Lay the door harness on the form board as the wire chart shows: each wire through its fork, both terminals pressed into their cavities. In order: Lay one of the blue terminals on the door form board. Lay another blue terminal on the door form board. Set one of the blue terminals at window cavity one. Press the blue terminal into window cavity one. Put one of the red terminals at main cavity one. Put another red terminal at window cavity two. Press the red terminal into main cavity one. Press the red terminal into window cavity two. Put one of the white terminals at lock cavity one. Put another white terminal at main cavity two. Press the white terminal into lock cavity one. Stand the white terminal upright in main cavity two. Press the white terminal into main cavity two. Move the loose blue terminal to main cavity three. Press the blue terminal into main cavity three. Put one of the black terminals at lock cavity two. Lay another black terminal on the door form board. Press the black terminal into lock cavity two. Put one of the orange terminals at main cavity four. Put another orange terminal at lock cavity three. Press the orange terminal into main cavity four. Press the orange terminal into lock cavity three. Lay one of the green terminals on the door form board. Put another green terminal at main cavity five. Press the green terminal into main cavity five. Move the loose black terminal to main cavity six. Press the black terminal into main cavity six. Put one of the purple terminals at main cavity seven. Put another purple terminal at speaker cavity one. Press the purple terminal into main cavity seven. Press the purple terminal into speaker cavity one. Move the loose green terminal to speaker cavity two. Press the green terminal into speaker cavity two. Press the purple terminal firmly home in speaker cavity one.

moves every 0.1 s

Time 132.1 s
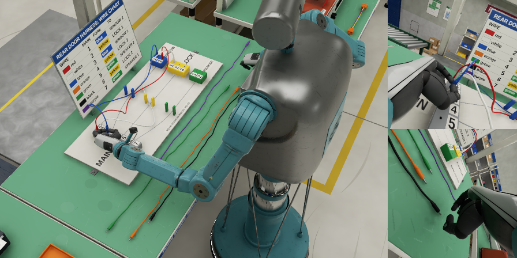C550 R560853630513593534410496544006t518532606i518562608m507543574e648800595 L416843538493538592600505506000t518464606i519445608m507455563e507820462

L500507502
L500502501502500499500
hold
hold
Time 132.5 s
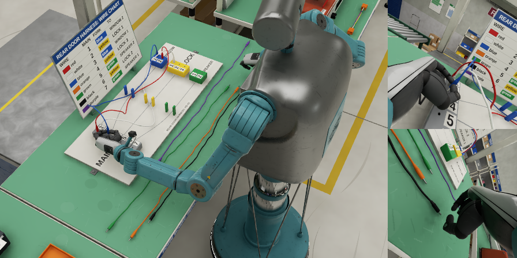C550 R560853630513593534410496544006t518532606i518562608m507543574e648800595 L416845538493532594600501507000t518464606i519445608m507455563e506820462

L500500500
L500501499
L500504499
L500506500501500500500
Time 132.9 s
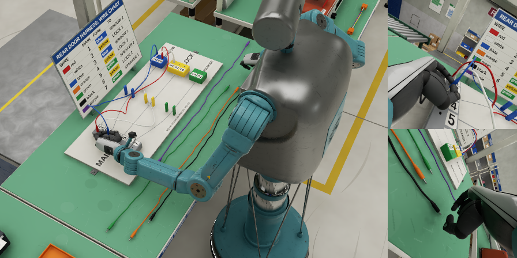C550 R560853630513593534410496544006t518532606i518562608m507543574e648800595 L416846538493532595600501506000t518464606i519445608m507455563e506820462

L500505499506500500500t500497499i501505497m500500499
L500503497511500501500
L500503497509500502500t500496498
Lt500495498i501506496
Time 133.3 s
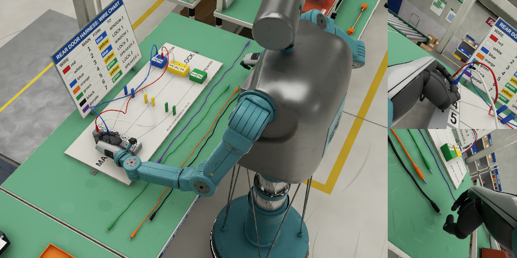C550 R560853630513593534410496544006t518532606i518562608m507543574e648800595 L415846537493521598600502507000t518465606i519445608m507455562e508821467

L501502499501500500500t501494497i502507495
Lt501493497i502508495
Lt501492496i502509495
L500501500t500491495i501510494
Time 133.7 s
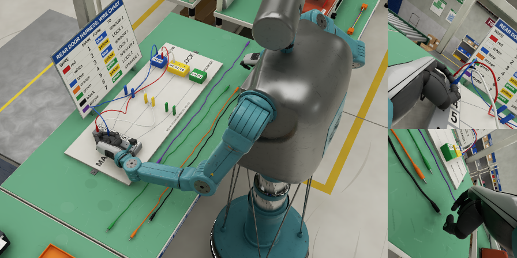C550 R560853630513593534410496544006t518532606i518562608m507543574e648800595 L416846537493520598600502507000t518464606i520445608m507455562e508821468

hold
Lt500490495
L500502500t501487494i502513492m500500501
L500504499t502481489i503517487
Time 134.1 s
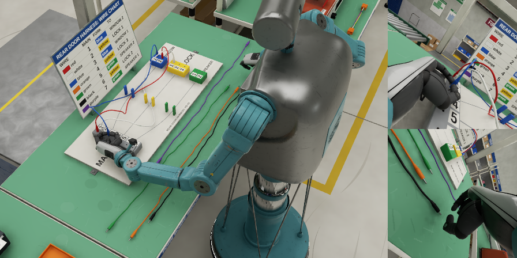C550 R560853630513593534410496544006t518532606i518562608m507543574e648800595 L416846537493520598600502507000t518464606i519445608m507455563e508821468

L500506499i504518486
L500507499t502480488i504519486
L500505499
Li504519486m500500499
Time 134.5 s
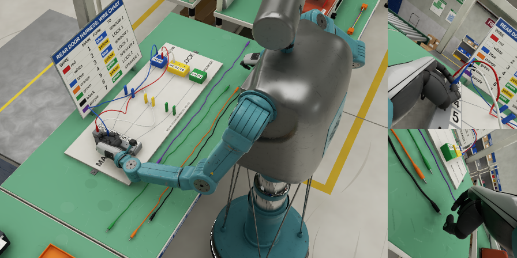C550 R560853630513593534410496544006t518532606i518562608m507543574e648800595 L415847537493520598600502507000t519464606i519445608m507455563e508821469

L501504499
hold
hold
L502502499t501486492i503514491
L502501499t500496498i501505498
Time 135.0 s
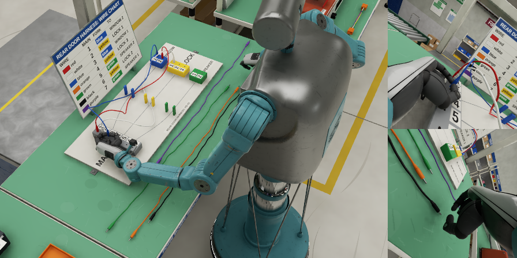C550 R560853630513593534410496544006t518532606i518562608m507543574e648800595 L416847537493520598600502507000t518464606i519445608m507455562e508821469

L502500499t500501500i501500500
L501498499499500500500t500502500i500499500
L500494501494500499500t500502500i499498499
L499490502490500498500t500503500i499498499e488492468
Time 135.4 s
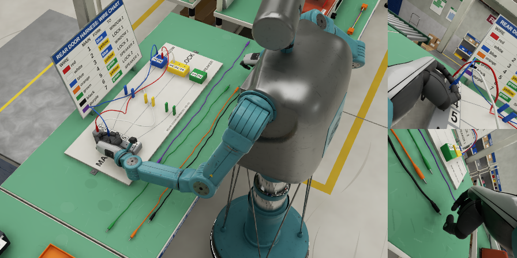C550 R560853630513593534410496544006t518532606i518562608m507543574e648800595 L416846538493526596600501507002t518466607i519443608m507455562e508821466

L500487502489500499500t501504500i500496499e485490468
L500491501493500500500e491493482
L500496501t500501500i500497500m500501504e497498494
Lt499499500m500501506
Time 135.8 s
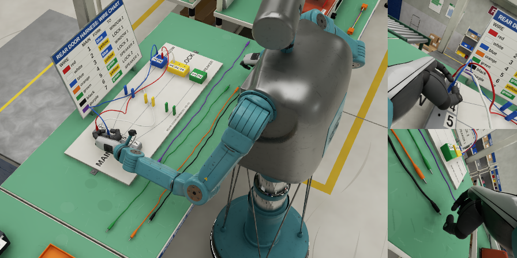C550 R560853630513593534410496544006t518532606i518562608m507543574e648800595 L416844538493534594600501507007t519469607i519439608m507456565e504818457

Lm500500506
Lm500500506
Lt499495500i500505500m499500507
hold
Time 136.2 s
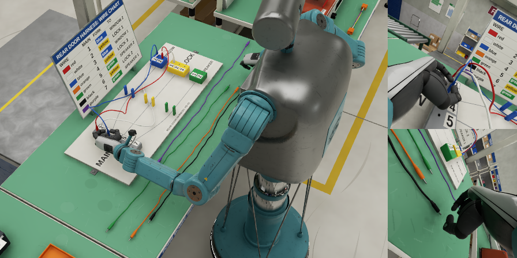C550 R560853630513593534410496544006t518532606i518562608m507543574e648800595 L416844538493534594600501506002t518466607i518441608m506456573e504818457

L499500499t500496500i500505500
Lt500498500i500505500
L500501500t500501499i500502499
L501502501t501495496i502506496m500500497
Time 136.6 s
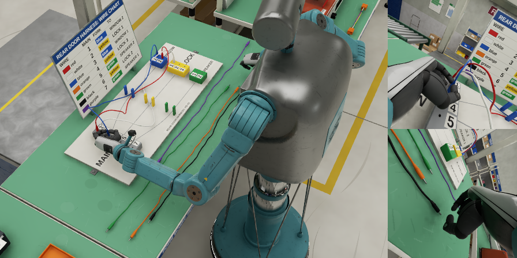C550 R560853630513593534410496544006t518532606i518562608m507543574e648800595 L416844538493534594600501507000t518465606i519444608m506456574e504818457

L501505501t501490493i502510493
L501507501m500500497
L502510501t501490495i502511494m500500497
L502512500t501488494i503512492m500500497
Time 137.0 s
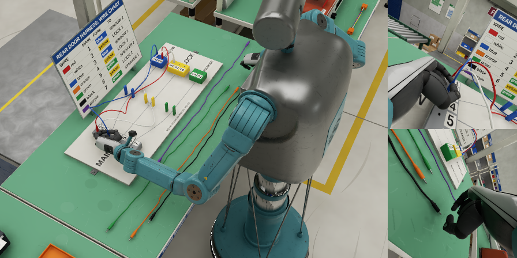C550 R560853630513593534410496544006t518532606i518562608m507543574e648800595 L416845538493533594600502507000t519463604i519445607m506456570e504818458

L502512500499500499500t501487493i503514491m500500497
Lt500485492i503515490m500500497
Lm500500497
Lt500483491i503517489m500500497
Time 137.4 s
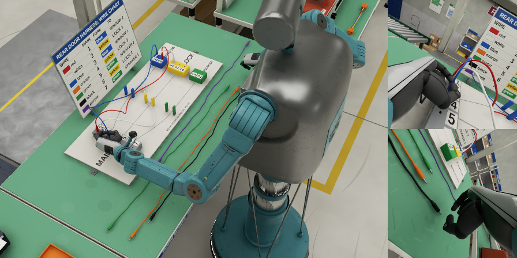C550 R560853630513593534410496544006t518532606i518562608m507543574e648800595 L416846538493534594600502507000t519462604i520446606m506456566e504818458

Li503517489m500500497
Lt500487493i502514491
L502506500t500495498i501506497m500500501
L501504500t500501500i500499500
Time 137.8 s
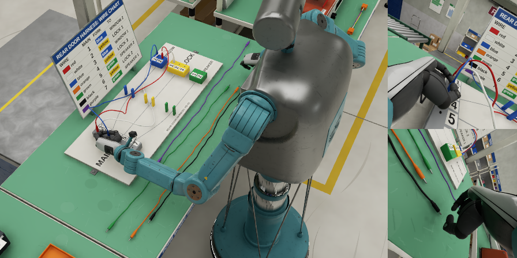C550 R560853630513593534410496544006t518532606i518562608m507543574e648800595 L416846538493534594600502507000t520463604i520446607m506456565e504818458

L501502501t500501500
L501500500t500501500i500498500
L502495492494502501500t500502501i500498500
L504489482487504503500t500503500i500497500
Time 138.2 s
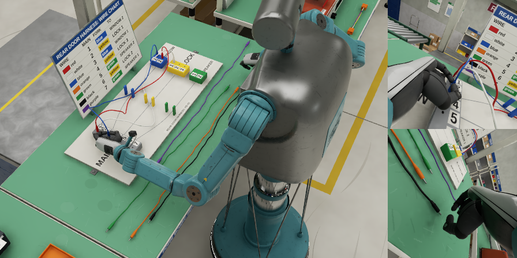C550 R560853630513593534410496544006t518532606i518562608m507543574e648800595 L416845536495540592600503505001t520465605i520442607m506456566e504818456

L507487474483505504500
L509489472482505504500t499501500i499497500m500500504
L511492472482504503500t499501501i499497500m500500506
L513494472482504503500t498501502m500500506
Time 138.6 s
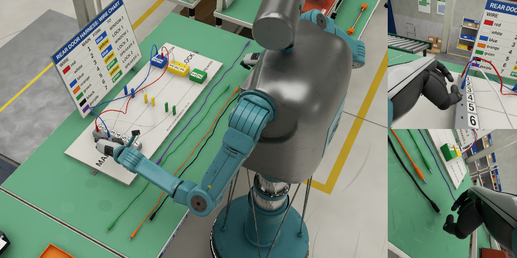C550 R560853630513593534410496544006t518532606i518562608m507543574e648800595 L421842524497562578600508497005t519467605i519439607m506456570e506816446

L515494472482505503500i499499501m500500504e503490471
L516495472482505502500m500500503
L516495472481505502500
L515495472481505502500
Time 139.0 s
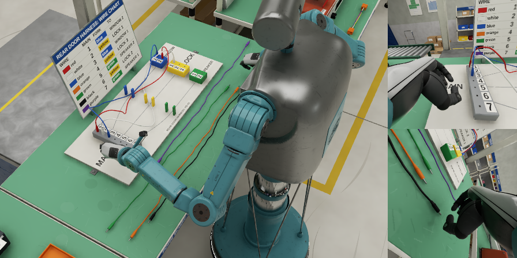C550 R560853630513593534410496544006t518532606i518562608m507543574e648800595 L428840511499581559599510488006t518468606i518438608m506457574e508812435

L515495472482505503500
L516497472482505503500
L517498471482505502500
L517499470482505503500
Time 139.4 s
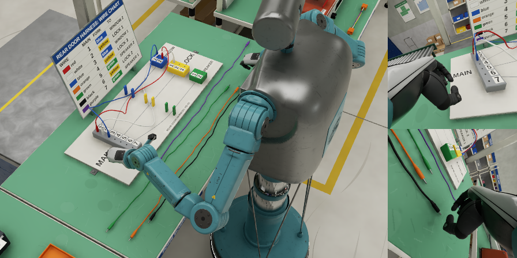C550 R560853630513593534410496544006t518532606i518562608m507543574e648800595 L435839498499593536597509479006t518468606i518438608m506457574e509806424

L517502467482505504500
L519505465483506504500
L520509461483506504500
L520512459483506505500
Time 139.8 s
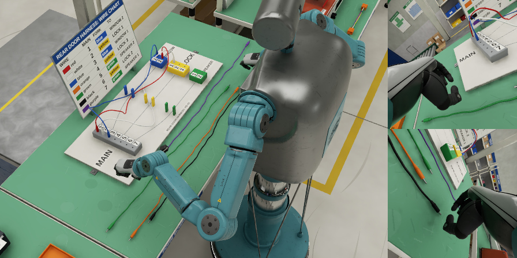C550 R560853630513593534410496544006t518532606i518562608m507543574e648800595 L443842481495599512595509469006t518468606i518438608m506457574e514797413

L521513457483507505500
L522514456483507506500
L522515456483507506500
L522515456483506506500
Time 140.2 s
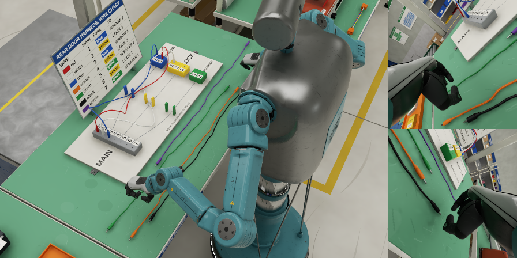C550 R560853630513593534410496544006t518532606i518562608m507543574e648800595 L452848462486598489590508457006t518468606i518438608m506457574e526789404

L522515456483506506500
L521515457483506505500
L514510471489504503500
L505504489495502501500
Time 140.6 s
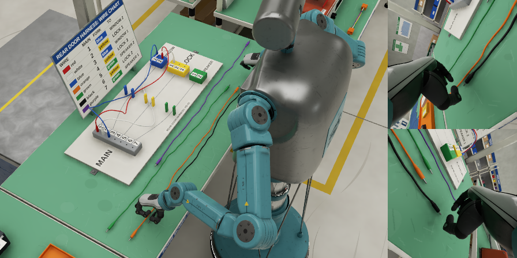C550 R560853630513593534410496544006t518532606i518562608m507543574e648800595 L459852447479593472586504450006t518468606i518438608m506457574e538784400

hold
hold
hold
R497509494 L504509506500499500500
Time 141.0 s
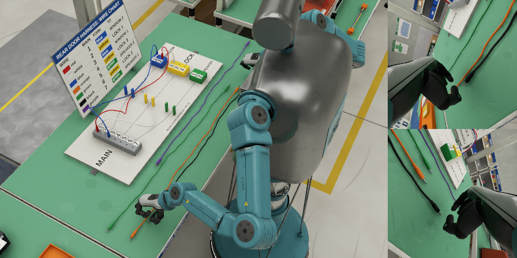C550 R560853630513593534410496544006t518532606i518562608m507543574e648800595 L458853447479593471586504449006t518468606i518438608m506457574e538783400

R493517489500501500500 L507517512
R492518489 L507518512e504517510
R494514492 L506514509e504512507
R497508496 L507508503e506505503
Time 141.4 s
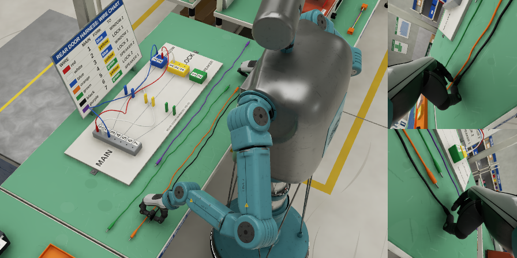C550 R557860626513593534411496545006t518532606i518562608m507543574e644805590 L461860452479593471586504450006t518468606i518438608m506457574e540790404

R500504498 L508504498e508499500
R501503500 L504503498e505499500
R501505500t500503500i500497500 L499505500t500497500i500503500e500503502
R500505500t499505500i500495500 L498505501500499500500t500495500i501505500e498504502
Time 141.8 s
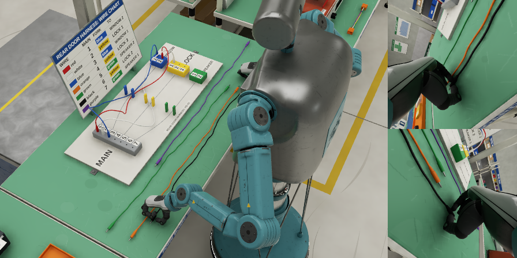C550 R557861626513593534411496545003t518534606i518560608m507543574e644805589 L462861451479593471587504450003t518466606i518440608m506457574e542791405

R499503500i500495500 L499503501i501505500
Ri501495500 Li500505500
R501503499t500497500i500499500 L501503500t500503500i500501500
Rt501501498i501497498m500500499 Lt501499498i501504498m500500499
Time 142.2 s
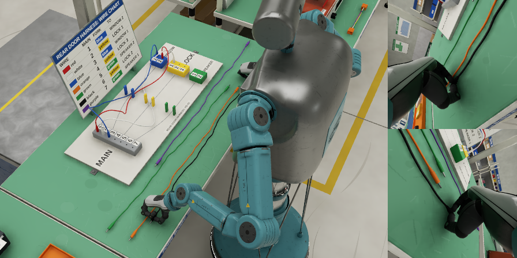C550 R557861626512593534411495545000t517535606i518557607m507543574e644806589 L462861452478593471587505451000t517465606i519443608m506456574e541791405

Rt501505496i501494496m500500497 Lt501494496i501508496m500500497
Rt502509495i502491495 Lt501490495i502510495
Ri501492496m500500497 Lm500500497
Rt502509496i502491496m500500497 Li502510495m500500497
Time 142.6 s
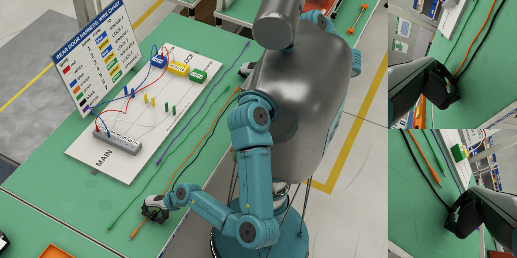C550 R557861626513593534411495545000t517536605i519557607m507543570e644806589 L462861452478593471587505451000t518464606i520444607m506456570e541791405

Rm500500497 Lm500500497
R500501500m500500497 L501501500m500500497
R498494501504500498500t501510496i500491496m500500497 L499494502496500502500
R495485503508501496500e492506501 L496484505493500505500t501490495m500500497
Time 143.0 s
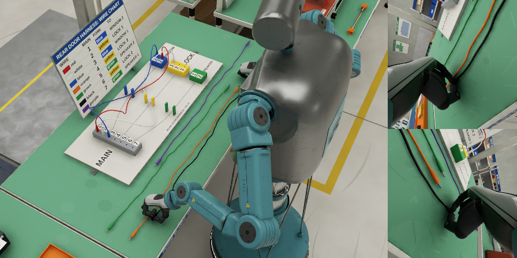C550 R557860626514592538411495545000t518536606i519556607m507543567e644806589 L462859452477592468587504450000t517464606i519444608m506456567e541792405

R490475509511501495500t501508496m500500497 L490475510492500506500t501491496i501509496m500500497
R485471514511501495500t500505497i501495498m500500497 L485470514491500506500t501495497i501506497m500500497
R480469518510501497500t500504497i501496498m500501498 L479468519493500506500t501496498i501505498m500499498
R477469522509501498500m500501498 L475468523495501506500
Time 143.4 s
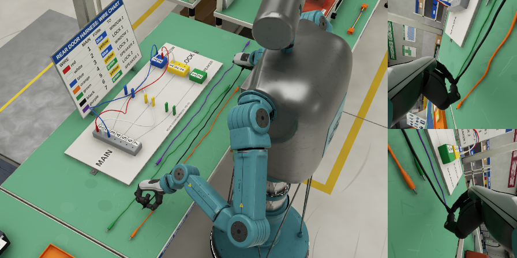C550 R550847633520584551411493546000t518536606i519556608m507544564e636811592 L454847458469585458586507450000t518464606i520444608m506456563e536796408

R474471526507500500500t500504498m500501499 L471471527497501506500m500499499
R471474529505500501500 L469474530499501505500
R469478531504499503500 L467478531501501505500
R467481531503499504500 L466482532502502504500
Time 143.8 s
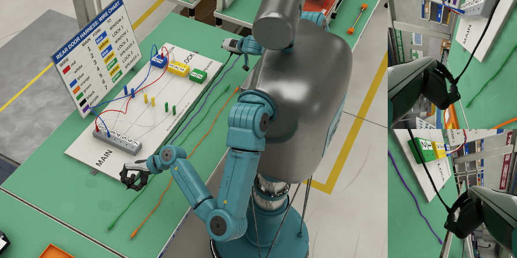C550 R537837645517581557411488545000t518536606i519556608m507545563e623815601 L441836471462582458585513448000t518464606i520444608m506455563e521803416

R465486531503499504500t500505498 L464487532502502504500
R464491531503499504500t501506497i501494497 L462491531502502504500t500494497i500505497
R462496530502499504500t501507497 L460496530502501504500t500493497i500506496
R460498530502499504500t500508496i501492496e466499517 L459498530502501504500t501492496i501507496
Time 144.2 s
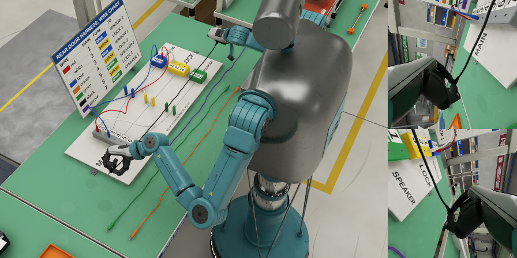C550 R521833658513579559412482543000t518536606i519556608m507545563e608816608 L424833484457581460583518447000t518464606i519444608m506455563e508809430

R459500529502498504500t500509495i501492495 L458501529502502504500t501491495i502508495
R458502528502498504500t501510495i502491495 L457503528503502503500t501490494i502509494
R458503527502499504500 L457504527503502503500i501510494
R460504525 L459503525502501503500t501490495e477496530
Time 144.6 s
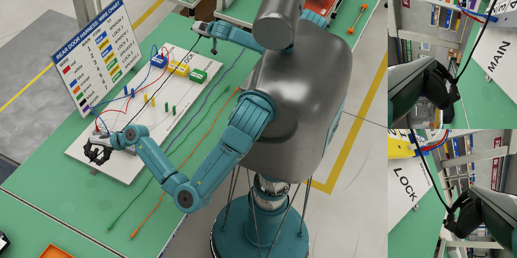C550 R503834670509578562412477542000t518536606i519556608m507545563e592815613 L406834495453580463581523446000t518465606i519444608m506455563e497810444

R475503517501499502500 L474502516501501502500
R490501506
hold
Rt500507496i500493496 L501501498t500493496i501507496
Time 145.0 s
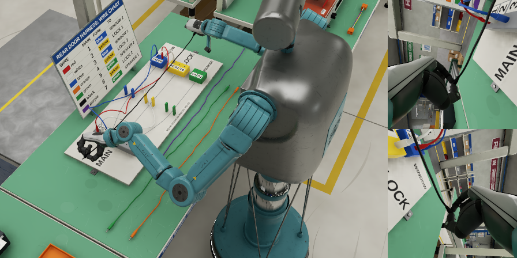C550 R499834672507578562412475541000t518536606i519556608m507545563e586814614 L401834498452580464581524446000t518465606i519444608m506455563e493809449

Rt500504498i500496498m500501500 Lt500495498i501504498
hold
hold
R501500500 L500501499
